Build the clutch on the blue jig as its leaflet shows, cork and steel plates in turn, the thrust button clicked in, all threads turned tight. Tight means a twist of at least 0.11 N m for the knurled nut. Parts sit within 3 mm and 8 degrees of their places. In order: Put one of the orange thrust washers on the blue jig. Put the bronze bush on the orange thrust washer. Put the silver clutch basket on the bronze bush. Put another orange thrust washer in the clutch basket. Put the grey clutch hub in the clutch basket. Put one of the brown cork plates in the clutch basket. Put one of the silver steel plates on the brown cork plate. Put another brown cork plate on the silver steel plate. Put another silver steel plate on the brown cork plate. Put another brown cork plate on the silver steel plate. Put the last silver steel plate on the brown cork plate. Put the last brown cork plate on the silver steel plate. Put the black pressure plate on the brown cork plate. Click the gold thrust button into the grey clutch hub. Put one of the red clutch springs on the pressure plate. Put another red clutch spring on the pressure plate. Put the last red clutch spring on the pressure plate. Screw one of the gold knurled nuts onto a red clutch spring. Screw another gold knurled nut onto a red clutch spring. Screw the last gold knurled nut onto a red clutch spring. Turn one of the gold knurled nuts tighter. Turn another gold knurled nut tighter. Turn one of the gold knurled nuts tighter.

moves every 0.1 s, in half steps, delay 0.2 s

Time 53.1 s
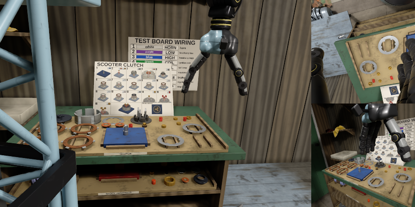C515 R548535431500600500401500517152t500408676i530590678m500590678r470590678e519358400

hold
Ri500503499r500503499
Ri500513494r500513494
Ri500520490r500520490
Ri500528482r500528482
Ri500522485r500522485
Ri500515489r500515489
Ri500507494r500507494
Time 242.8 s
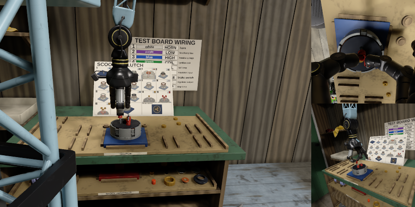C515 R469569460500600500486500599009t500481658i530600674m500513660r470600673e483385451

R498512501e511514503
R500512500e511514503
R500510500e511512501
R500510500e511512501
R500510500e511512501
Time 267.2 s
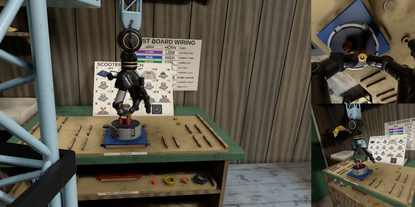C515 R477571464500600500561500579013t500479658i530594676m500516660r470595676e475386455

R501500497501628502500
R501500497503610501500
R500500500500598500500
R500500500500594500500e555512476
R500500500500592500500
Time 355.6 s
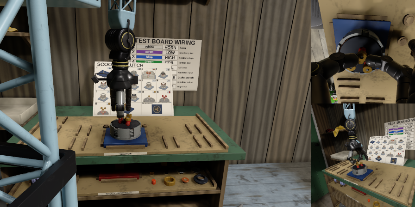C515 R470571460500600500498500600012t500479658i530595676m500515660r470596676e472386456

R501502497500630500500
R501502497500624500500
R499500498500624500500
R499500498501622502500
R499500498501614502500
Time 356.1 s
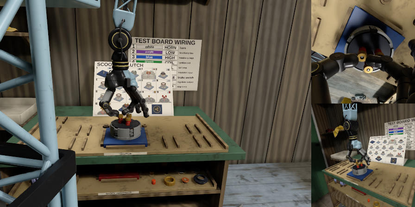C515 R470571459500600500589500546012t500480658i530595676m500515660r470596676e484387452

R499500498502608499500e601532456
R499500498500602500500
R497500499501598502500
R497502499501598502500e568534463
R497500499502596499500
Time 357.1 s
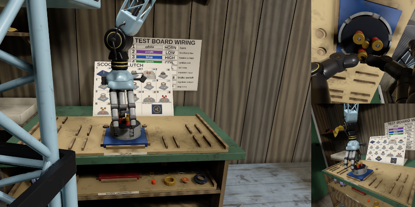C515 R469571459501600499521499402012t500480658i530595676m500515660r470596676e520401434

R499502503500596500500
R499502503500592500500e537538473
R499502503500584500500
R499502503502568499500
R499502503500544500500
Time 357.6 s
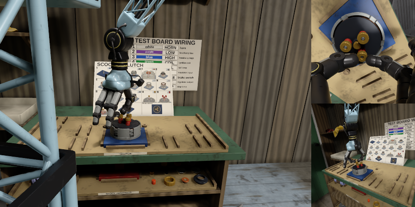C515 R469571459500600499448500415012t500480658i530595676m500515660r470596676e531410427

R501502502500522500500
hold
hold
R500500500500500500500
hold
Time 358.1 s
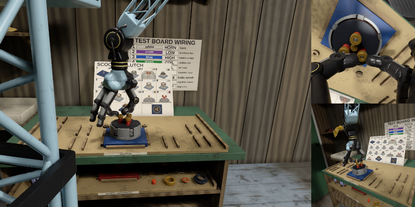C515 R469571459500600500421500439012t500480658i530595676m500515660r470596676e534414424

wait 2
Rt500505498i500499500r500499500
Rt500502499m500496498
Rt500499500i500501500m500499500r500501500
R501502502500498500500i500501500m500501500r500501500
hold
Rt500498500m500502500
R500500500t500497500m500502500
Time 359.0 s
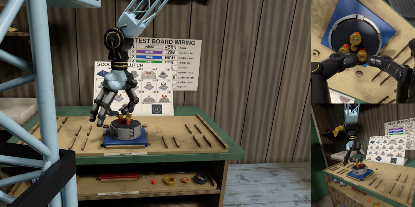C515 R469571459500600500421500438012t500479658i530596676m500515660r470596676e534413424

Rt500497500m500504500
Ri500502499m500504500r500502499
Rt500499500i500515492r500515492
Rt500501500i500519489r500517490
Ri500522486r500520487
Ri500515489r500515489
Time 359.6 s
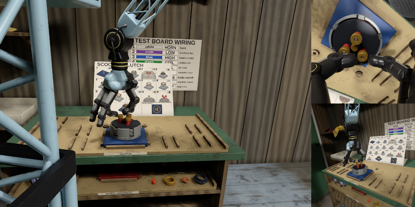C515 R469571460500600500421500438020t500476658i530599674m500520660r470600674e534413424

R500496500500488500500i500510492r500511491
R500492500500468500500i500505496r500507494
R500492500500444500500i500505496
R502496499500424500500
R499498498500412500500e470470523
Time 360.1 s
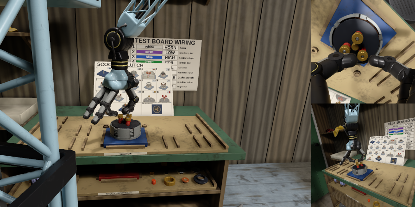C515 R469570460500600500428500431020t500477658i530621660m500520660r470622659e533412425

R502500499500408500500
R502500499500408500500
R502500499500408500500e462468525
R500498500500408500500
R500498500500406500500e459470524
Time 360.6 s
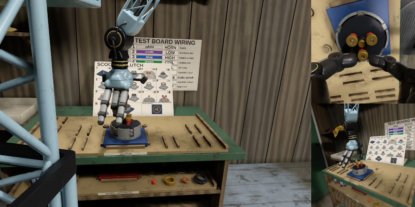C515 R469570459500600500495500400020t500477658i530623658m500520660r470624657e525404431

R503498501500406500500
R502500499497406499500e452472528
R503498501499406498500
R500500500500404500500
R500500500500402500500
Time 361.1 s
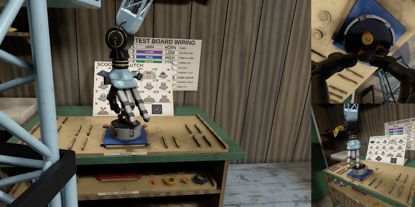C515 R469570459500600500571500429020t500477658i530623659m500520660r470624657e514396437

R499500503500400500500e429472534
R499500503499398498500e423474536
R501498502499394498500
R500500500499386498500
R498500501499380498500e410482534
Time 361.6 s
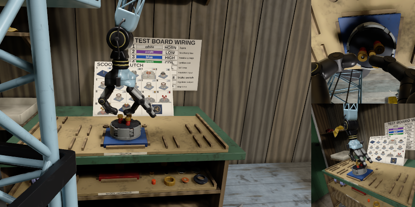C515 R469570460500600501600500510020t500477658i530623659m500520660r470624657e498389445

R498500501499378498500
R498500501499378498500
R500500500499378498500
R500500500499378498500
R498500501500380500500
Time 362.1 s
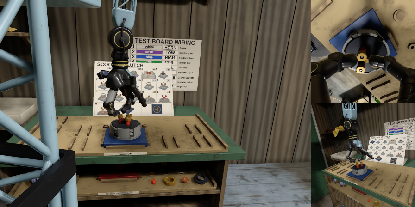C515 R469570460500600501540499592020t500477658i530623659m500520660r470624657e479385453

R497500499500380500500
R499500498499378498500
R499498498499378498500
R497498499499378498500
R501500497500380500500
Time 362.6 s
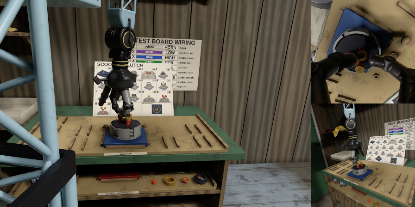C515 R469570460500600500437499577020t500477658i530623659m500520660r470624657e472385455

R499500498500378500500
R499500498500378500500e486500502
R499500498499378498500
R501500497501380497500
R502500499502380499500e483500506
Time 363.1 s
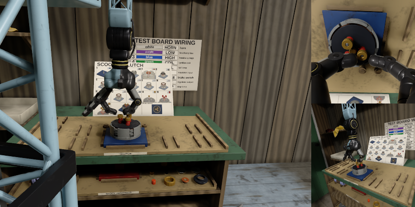C515 R469570460499600500402499478020t500477658i530623659m500520660r470624657e467385457

R501500497500378500500
R504500499500378500500
R500500500500388500500
R500502500500408500500
R500504500499436498500
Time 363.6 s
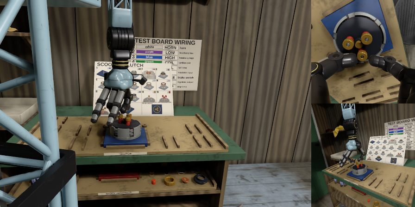C515 R470570459500600500475500403020t500477658i530623659m500520660r470624657e463385458

R502508499500462500500
R500506500502482499500
hold
hold
hold
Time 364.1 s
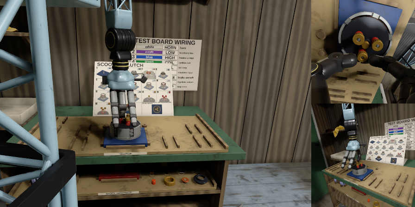C515 R470571459500600500527500404020t500477658i530623659m500520660r470624657e457387460

R500500500t500504500m500497500
Rt500505500m500495500
hold
Rt500499500m500495500
Rt500500499m500498499
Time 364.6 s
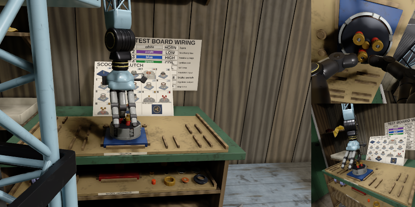C515 R470571459500600500527500404015t500479658i530623659m500518660r470624657e455387460

Rt500502498i500499500m500496497r500497503
R500502500500510500500t500503498i500497503r500493506
R500502500498530501500t500504498i500495504m500496498
R500500500498558501500i500497502r500492506
R500500500500584500500i500497502r500493505
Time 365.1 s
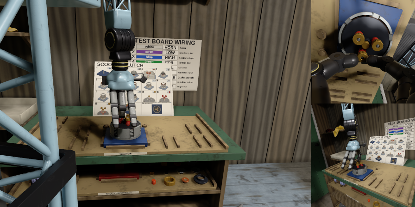C515 R470571459500600500525500403014t500479658i530620661m500516659r470622659e455387460

R498500501500604500500t500504498i500494505m500494498r500492506
R498500501500616500500t500505498i500492506r500492505
R498500501501620502500i500492505m500493497r500492505
R500502500500622500500i500495503r500492505
R500502500500622500500i500495503r500492505
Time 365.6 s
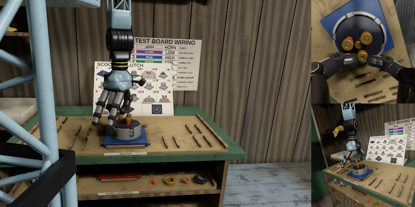C515 R469571459500600500461500408013t500480658i530615665m500516660r470612667e462386458

R500502500500622500500i500492504r500492504
R500502500501622502500
R500502500501622502500
R500502500501622502500i500494503m500493497r500496501
R498502501500622500500
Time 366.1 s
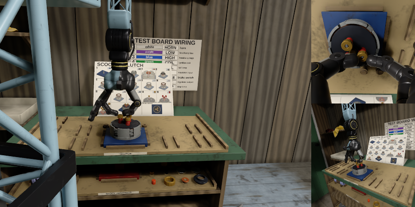C515 R469571460500600500400500503013t500480658i530601673m500516660r470598675e467386457

R498502501500622500500
R500502500501622502500
R500502500501622502500
R500502500501622502500e535504491
R500502500500622500500
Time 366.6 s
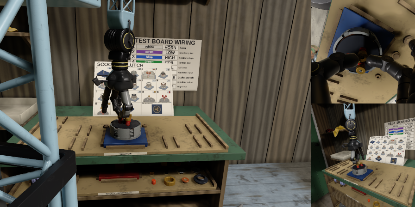C515 R469571460500600500457500590013t500480658i530596676m500516660r470594676e471386456

R500502500500622500500e544506488
R500502500500622500500
R500502500501622502500
R502502499501620502500
R502502499500618500500
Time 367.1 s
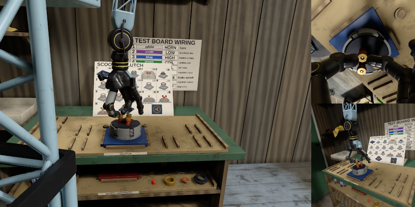C515 R470571460501600500561500579013t500480658i530596676m500516660r470594676e480387453

R501500497500614500500
R499500498502608499500e603532456
R501500497502604499500
R502500499501600502500
R500502500501598502500e568532463
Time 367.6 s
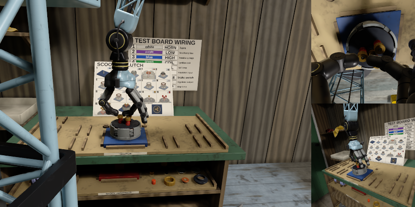C515 R469571459501600500599499488012t500480658i530596676m500516660r470594676e501391445

R500502500502596499500
R500502500502596499500t500506498i500499500m500493497
R500502500500594500500
R500502500501594502500e551534469
R500502500501594502500
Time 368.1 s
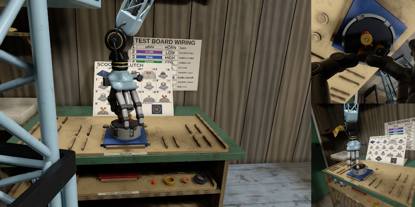C515 R469571459501600500553500415012t500480658i530595676m500515660r470594676e518399436

R500502500500594500500e548538467
R500502500500592500500
R499502498500590500500
R499504498502586499500
R500504500500578500500e532536475
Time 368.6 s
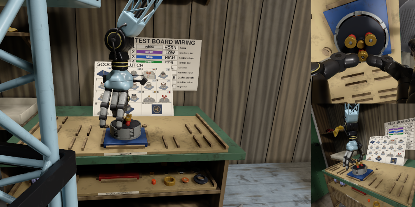C515 R469571459500600499473499404012t500481658i530595676m500516660r470594676e529408428

R500504500500560500500
R500504500500538500500
R499504498500516500500
R499502498500504500500
hold
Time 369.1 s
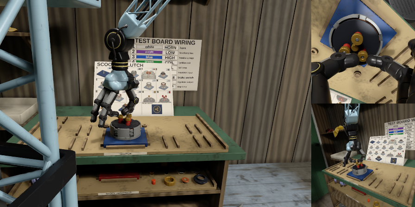C515 R469571459500600500423500437012t500481658i530595676m500516660r470594676e536415423

hold
Rt500504498m500494498
Rt500501499m500498499
Rt500499500m500501500
hold
Rt500499500m500502500
Rt500498500m500502500
Rt500496500i500504498m500504500r500504498
Rt500495500
hold
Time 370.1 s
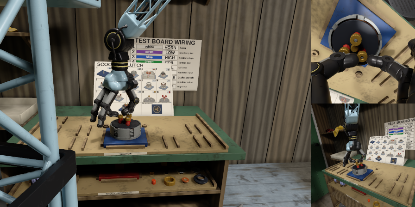C515 R469571459500600500421500438014t500480658i530595676m500517660r470594676e536415422

Rt500496501
hold
hold
R501498502500496500500t500497502
R500496500500478500500
R500494500500458500500
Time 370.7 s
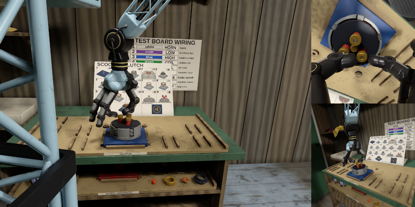C515 R469571459500600500422500438021t500476657i530598674m500520660r470598674e536415422

R500494500500434500500t500499501
R500494500500416500500t500502500i500512494r500511495e475466519
R502496499500408500500t500503499i500519489r500514492
R501498497500408500500i500519488r500519488
R502498499500410500500i500514489r500516488
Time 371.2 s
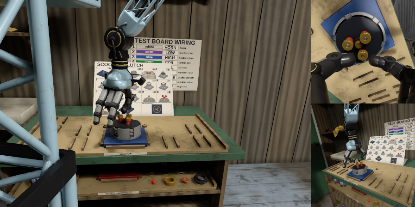C515 R469570459500600500463500407022t500475659i530604672m500520660r470603672e531409426

R500500500498410501500i500509493r500513491e464470524
R500500500500408500500i500506495r500506495
R502500499500408500500r500503497
R502498499499408498500
R501498502499406498500i500502498r500505496e451470529
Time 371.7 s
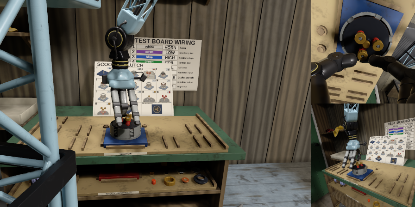C515 R469570459500600500542500409020t500477658i530624658m500520660r470623658e522401432

R501500502500406500500r500505496
R500500500498406501500
R501500502500406500500r500503497
R499498503500402500500e438474531
R498500501500398500500
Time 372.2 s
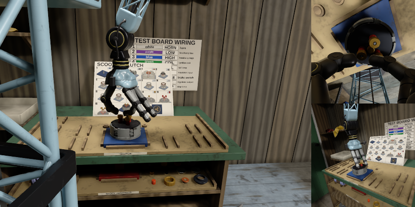C515 R470570459500600500596500471020t500477658i530623659m500520660r470624658e510394440

R499498503499394498500
R498500501499388498500
R499500503499382498500
R500500500500380500500
R498500501500378500500
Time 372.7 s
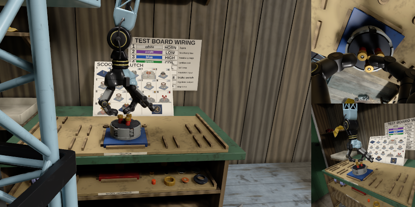C515 R469570460500600500579500561020t500477658i530623659m500520660r470625657e491387449

R498500501499378498500
R498500501499378498500
R497500499499378498500
R499500498499380498500
R499500498500380500500
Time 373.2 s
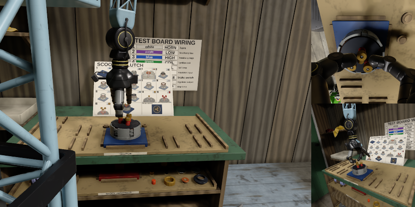C515 R469570460500600500482500598020t500477658i530623659m500520660r470625657e475385454

R498500501500378500500
R500500500500378500500
R499498498499378498500
R499498498502380499500
R499500498502378499500e488500502
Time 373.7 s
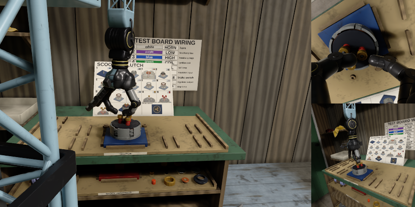C515 R469570460499600500404500529020t500477658i530623659m500520660r470625657e470385456

R501500497500378500500
R501500497499378498500
R500498500499380498500
R499500498500380500500
R502500499500380500500e481502506
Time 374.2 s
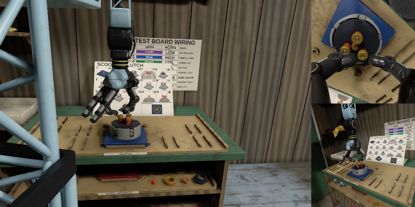C515 R469570459500600500431500428020t500477658i530623659m500520660r470625657e466385457

R504502499500392500500
R500506500502412499500
R500508500502440499500e456512512
R499508498500466500500e461512511
R499506498500486500500e477508507
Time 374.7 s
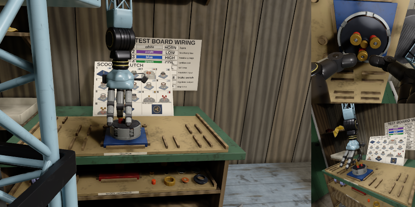C515 R469571459500600500517500402020t500477658i530623659m500520660r470625657e460385459

hold
hold
hold
Rt500503500i500502498m500497500
Rt500505500m500495500
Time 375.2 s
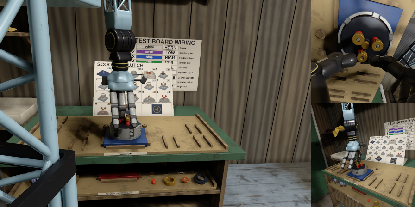C515 R469572459500600500527500404020t500477658i530623659m500520660r470625657e455387460

Rm500495500
Rt500500499m500495500
Rt500500499m500498499
Rt500502498i500501499m500496497r500497503
R501500502500506500500t500504498i500498502m500496497r500493506
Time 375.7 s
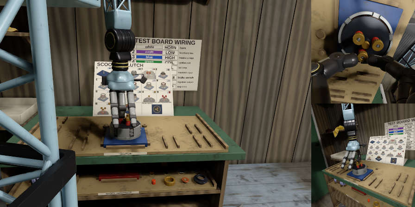C515 R469571459500600500527500404015t500479659i530622660m500517661r470625657e455387460

R501500502500524500500i500496503m500496498r500493506
R503500501500548500500i500496503r500493505
R500500500500576500500m500495498r500493505
R500500500500598500500i500495503r500493505
R498500501498614501500i500494504m500494498r500492505
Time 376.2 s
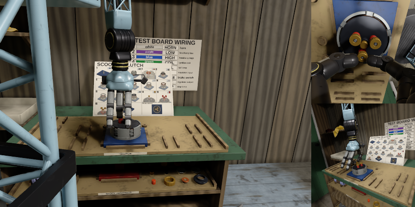C515 R470571459500600500504500400013t500479658i530617663m500516660r470617663e457387460

R498500501498620501500t500504498i500492505m500494497r500492505
R499500503500622500500t500505498i500492505m500493497r500492505
R499502503500622500500i500492505r500492505
R501502502501622502500i500492505r500492505
R501502502501622502500i500492505r500493504
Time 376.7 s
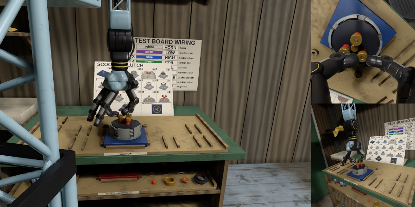C515 R469571459500600500416500445012t500480658i530607670m500515660r470605671e464386458

R501502502500622500500i500492504r500495502
R501502502500622500500r500497501
R501502502501622502500r500497501
R501502502501620502500i500498501
R501502502501620502500
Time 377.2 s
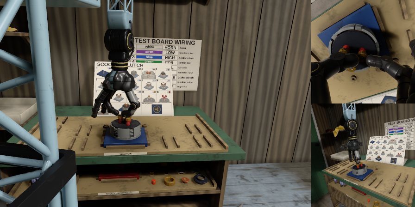C515 R469571460500600500413500550012t500480658i530597676m500515660r470597675e468386457

R501502502500622500500
R503502501500622500500e531504492
R503502501501622502500
R502502499501628502500
R502502499500626500500
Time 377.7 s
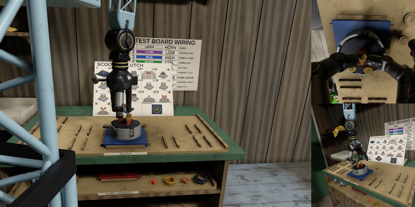C515 R469572460500600500500500600012t500480658i530595676m500515660r470595676e473386456

R502502499500622500500
R502502499500622500500
R502502499501618502500e598520464
R502500499500614500500
R502500499502610499500
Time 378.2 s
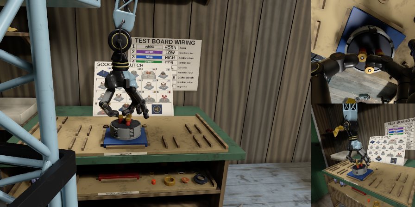C515 R470572460500600500591500542012t500480658i530595676m500515660r470595676e486388451

R499502498502606499500
R500500500503600501500e582534461
R500502500501598502500
R500502500501598502500e564534464
R500502500500596500500
